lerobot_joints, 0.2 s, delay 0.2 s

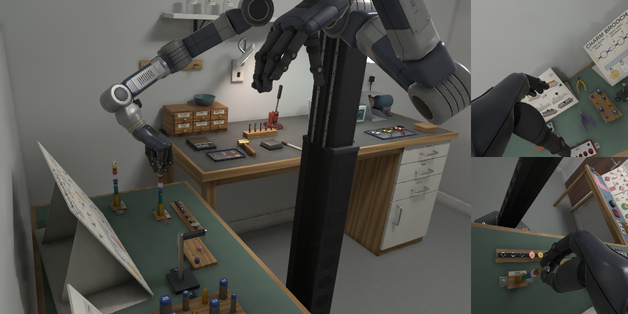R joints 20 58 -88 49 97 -89 -122, 443 -103 163, 0 -1 -100, -85 52 0, 3, tips 15 38 124, 24 56 126, 7 55 126, -10 40 61, -21 39 55. L joints 87 68 -44 110 74 -103 6, 383 421 514, 0 0 -100, -100 0 0, 96, tips 15 12 123, 21 -106 124, 4 -106 125, -13 -107 122, -28 -104 102. Torso joints 818. Base. Camera 753 922 617, -45 -82 -36, -88 47 5
{"right_j1.pos": 20.5, "right_j2.pos": 58.5, "right_j3.pos": -88.4, "right_j4.pos": 49.0, "right_j5.pos": 96.8, "right_j6.pos": -89.4, "right_j7.pos": -121.7, "right_grip.pos": 3, "right_thumb_x.pos": 14.7, "right_thumb_y.pos": 37.6, "right_thumb_z.pos": 124.2, "right_index_x.pos": 24.2, "right_index_y.pos": 56.1, "right_index_z.pos": 125.8, "right_middle_x.pos": 6.7, "right_middle_y.pos": 55.0, "right_middle_z.pos": 125.6, "right_ring_x.pos": -9.8, "right_ring_y.pos": 40.3, "right_ring_z.pos": 60.7, "right_little_x.pos": -21.1, "right_little_y.pos": 39.3, "right_little_z.pos": 54.8, "left_j1.pos": 87.3, "left_j2.pos": 67.9, "left_j3.pos": -43.7, "left_j4.pos": 110.3, "left_j5.pos": 74.2, "left_j6.pos": -102.6, "left_j7.pos": 5.8, "left_grip.pos": 100, "left_thumb_x.pos": 15.1, "left_thumb_y.pos": 12.0, "left_thumb_z.pos": 123.1, "left_index_x.pos": 21.1, "left_index_y.pos": -105.7, "left_index_z.pos": 124.2, "left_middle_x.pos": 4.0, "left_middle_y.pos": -106.2, "left_middle_z.pos": 125.3, "left_ring_x.pos": -12.5, "left_ring_y.pos": -106.9, "left_ring_z.pos": 121.5, "left_little_x.pos": -28.1, "left_little_y.pos": -104.4, "left_little_z.pos": 102.2, "t1.pos": 817.8, "forward.pos": 0.0, "left.pos": 0.0, "turn_left.pos": 0.0}

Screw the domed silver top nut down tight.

{"right_j1.pos": 44.6, "right_j2.pos": 48.8, "right_j3.pos": -90.4, "right_j4.pos": 71.7, "right_j5.pos": 87.5, "right_j6.pos": -66.5, "right_j7.pos": -79.0, "right_grip.pos": 0, "right_thumb_x.pos": 16.0, "right_thumb_y.pos": 45.9, "right_thumb_z.pos": 121.5, "right_index_x.pos": 23.3, "right_index_y.pos": 52.5, "right_index_z.pos": 124.3, "right_middle_x.pos": 6.4, "right_middle_y.pos": 51.0, "right_middle_z.pos": 124.0, "right_ring_x.pos": -9.7, "right_ring_y.pos": 41.3, "right_ring_z.pos": 57.8, "right_little_x.pos": -21.2, "right_little_y.pos": 40.4, "right_little_z.pos": 52.2, "left_j1.pos": 87.4, "left_j2.pos": 67.8, "left_j3.pos": -43.8, "left_j4.pos": 110.3, "left_j5.pos": 74.1, "left_j6.pos": -102.6, "left_j7.pos": 5.6, "left_grip.pos": 100, "left_thumb_x.pos": 15.1, "left_thumb_y.pos": 12.0, "left_thumb_z.pos": 123.1, "left_index_x.pos": 21.1, "left_index_y.pos": -105.6, "left_index_z.pos": 124.2, "left_middle_x.pos": 4.0, "left_middle_y.pos": -106.2, "left_middle_z.pos": 125.3, "left_ring_x.pos": -12.5, "left_ring_y.pos": -106.9, "left_ring_z.pos": 121.5, "left_little_x.pos": -28.1, "left_little_y.pos": -104.4, "left_little_z.pos": 102.2, "t1.pos": 818.7, "forward.pos": -0.2, "left.pos": 0.1, "turn_left.pos": 0.0}
